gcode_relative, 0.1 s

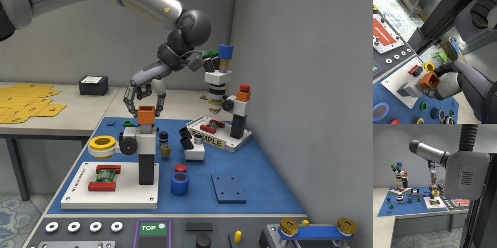R 201 -411 208, 0 -2 -100, -34 94 -2, 31, tips 12 17 104, 19 61 105, 5 61 105, -8 36 47. Base. Camera -266 -606 413, 89 19 -42, 24 -97 7

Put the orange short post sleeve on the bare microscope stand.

G91 G1 X0.3 Y0.1 Z-1.0 A0.0 B0.0 C0.0 S16.4
